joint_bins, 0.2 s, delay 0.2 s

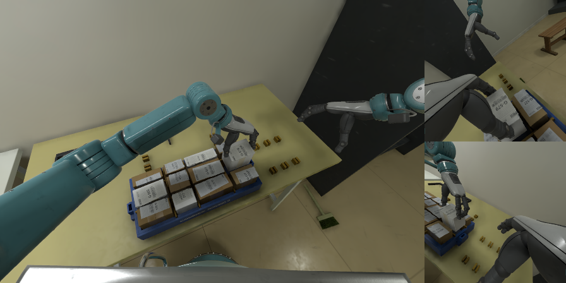R joints 65 73 -66 97 109 -53 -10, 469 -311 217, -19 32 -93, 86 51 0, 96, tips 16 -21 118, 21 115 119, 4 116 120. L joints 58 9 -61 88 59 -72 0, 446 -80 164, -13 -3 -99, -40 92 2, 79, tips 15 -1 125, 21 -96 127, 4 -94 125. Torso joints 361. Base. Head 1 52. Camera 126 1 610, 62 1 -79, 2 -100 0

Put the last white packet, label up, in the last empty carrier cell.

128 128 128 128 128 128 128 255 128 128 128 128 128 128 128 128 128 125 130 127 132 126 128 130 171 128 128 128 128 128 128 128 128 128 128 128 128 128 128 128
